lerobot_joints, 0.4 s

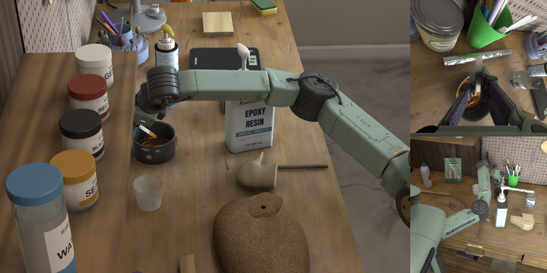R joints 61 103 -81 74 -118 90 23, 852 -368 1005, 31 -56 -77, -29 -83 48, 8. Torso joints 612. Base. Camera 760 1036 1980, -5 -81 -59, -100 6 0
{"j1.pos": 60.8, "j2.pos": 102.7, "j3.pos": -81.2, "j4.pos": 73.8, "j5.pos": -118.4, "j6.pos": 90.1, "j7.pos": 22.7, "grip.pos": 7, "t1.pos": 611.5, "forward.pos": 0.0, "left.pos": 0.0, "turn_left.pos": 0.0}

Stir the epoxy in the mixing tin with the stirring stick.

{"j1.pos": 67.5, "j2.pos": 99.7, "j3.pos": -80.7, "j4.pos": 88.9, "j5.pos": -131.9, "j6.pos": 91.2, "j7.pos": 58.8, "grip.pos": 0, "t1.pos": 611.5, "forward.pos": -0.2, "left.pos": 0.1, "turn_left.pos": 0.0}
